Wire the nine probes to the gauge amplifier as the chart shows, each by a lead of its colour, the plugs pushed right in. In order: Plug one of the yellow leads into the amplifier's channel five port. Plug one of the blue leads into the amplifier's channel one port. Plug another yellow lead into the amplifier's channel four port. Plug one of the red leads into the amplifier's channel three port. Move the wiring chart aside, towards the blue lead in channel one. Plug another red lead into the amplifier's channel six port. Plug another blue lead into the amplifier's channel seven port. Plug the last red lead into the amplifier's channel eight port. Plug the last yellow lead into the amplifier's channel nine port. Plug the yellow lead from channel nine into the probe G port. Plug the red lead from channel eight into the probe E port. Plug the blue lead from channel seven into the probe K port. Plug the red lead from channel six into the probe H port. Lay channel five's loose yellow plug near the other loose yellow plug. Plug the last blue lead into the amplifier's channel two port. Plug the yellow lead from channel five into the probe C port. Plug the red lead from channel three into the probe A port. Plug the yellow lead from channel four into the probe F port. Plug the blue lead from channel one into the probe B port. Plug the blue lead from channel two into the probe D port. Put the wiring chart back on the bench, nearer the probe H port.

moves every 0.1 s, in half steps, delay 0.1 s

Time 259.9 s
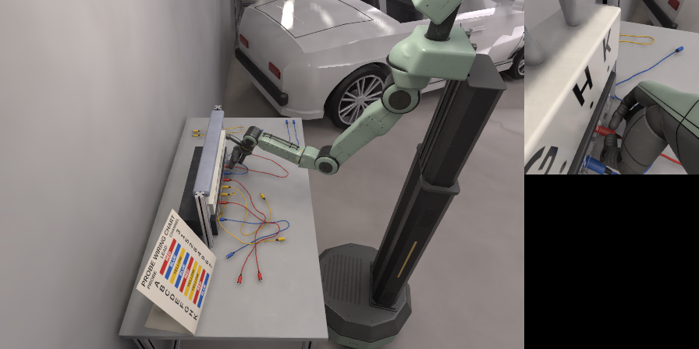C542 R455774565453583470501534594002t522539630i525568632m508554576r486552567e564725520

R527468490498498498500t500495500i499505499m500500501r500500501
R527450479497496494500t500500499i499503499m500499506r500498505
R514438459494496491500t500499499i499505499m500498509r500496508
R500436437490494487500t500496500i499506500m500498509r500497508
R489446419486490488500i499507500m499500507r500499506
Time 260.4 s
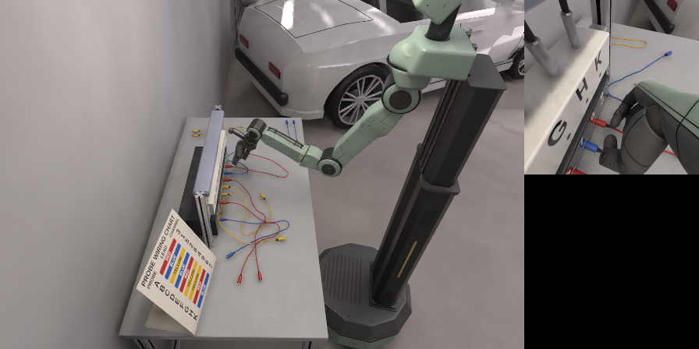C542 R461761558458584467501537593007t522537629i524573630m508552583r487549574e567727519

R485462407484486488500t500497500r500500504
R488478401482484491500t501500500m500501503r500500503
R491490398483484495500
R495498395483482497500t500501500m500500501
R497506397481482497500
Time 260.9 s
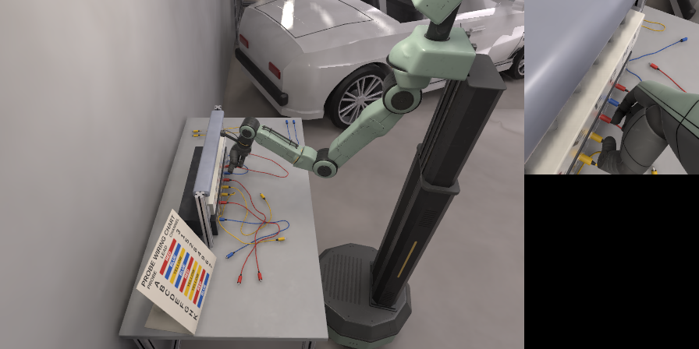C542 R459754531469581450493550586013t523534629i523579631m508553589r487548579e561724515

R501510407481484497500
R503512418483488497500
R502510441488490498500
R502506465492494499500
R501502484
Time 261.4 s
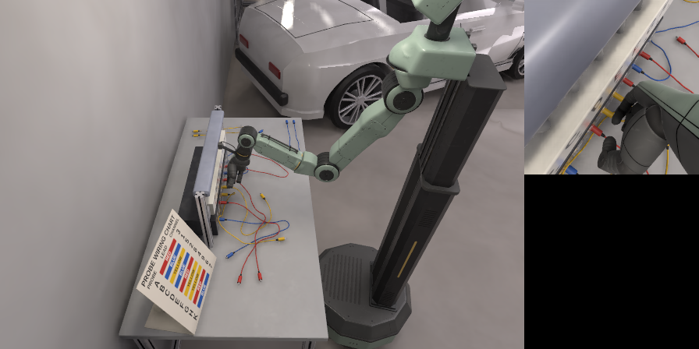C542 R459756509478574437484561577013t522534629i523579631m508553590r487548580e561725510

hold
hold
hold
R500496500
R500482500e500482500
R500464500e500464500
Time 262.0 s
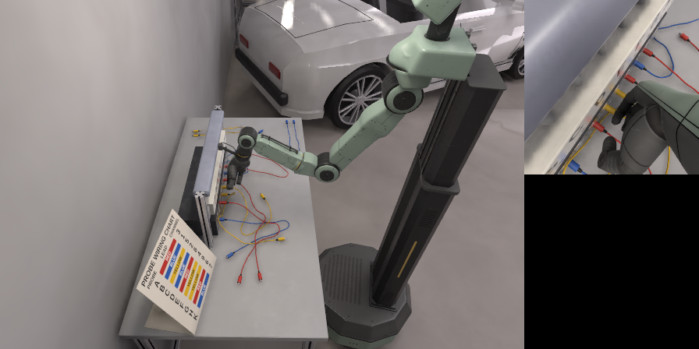C542 R459756507478573436484562577013t522534629i523579631m508553590r487548580e561725509

R500456500e500456500
R502456500e500458500
R502464500e500462500
R500480500e500474500
hold
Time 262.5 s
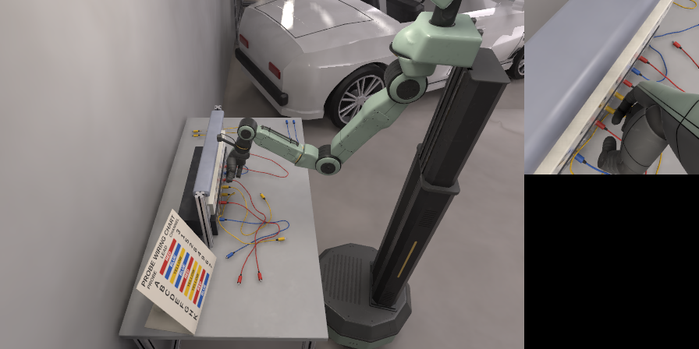C542 R460745507478573436484562577013t522534629i523579631m508553590r487548580e561715509

hold
hold
hold
hold
B500500496
B500500489
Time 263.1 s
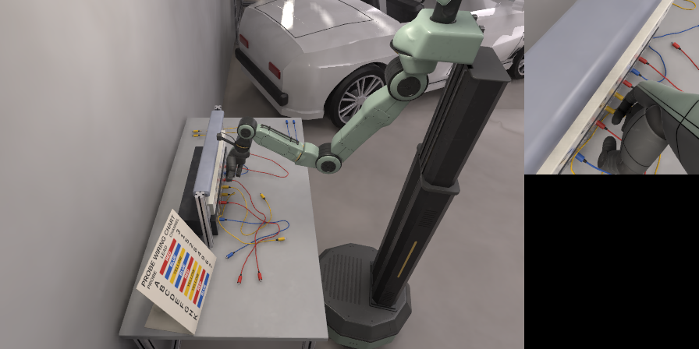C542 R460744507478573436484562577013t522534629i523579631m508553590r487548580e561713509

B500500481
B500500473
R501500504 B500500466
B500500460
B500500454
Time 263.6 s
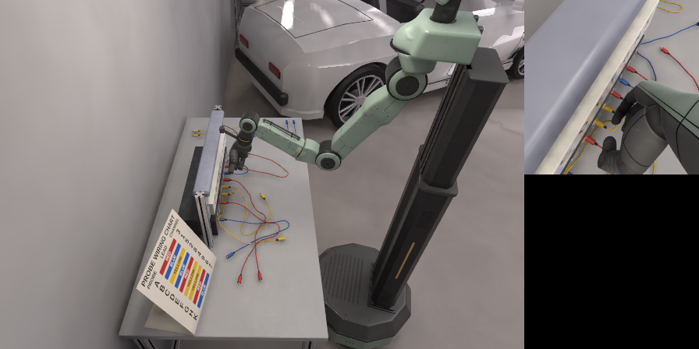C542 R461744522473574438490562578013t522534629i523579631m508553590r487548580e563713515

B500500448
B500500444
R501498502 B500500440
B500500438
B500500436
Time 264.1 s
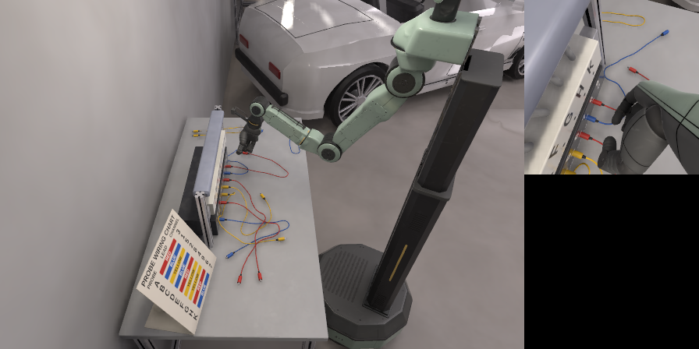C542 R469744556461573445506562578013t522534629i523579631m508553590r487548580e568713528

B500500435
B500500434
B500500435
B500500437
B500500440
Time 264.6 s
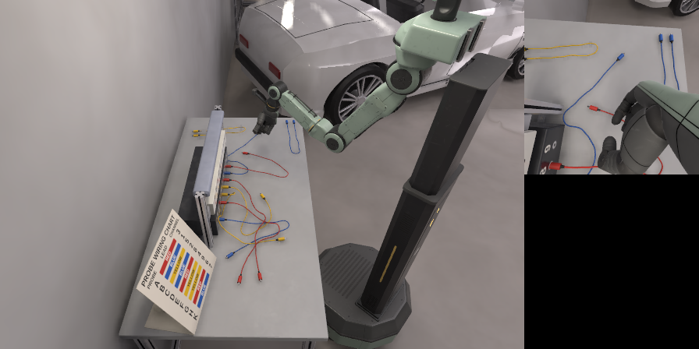C542 R489744594448573456526562574013t522534629i523579631m508553590r487548580e577713543

B499500444
B499500448
B500500453
B500500459
R498502499 B500500465
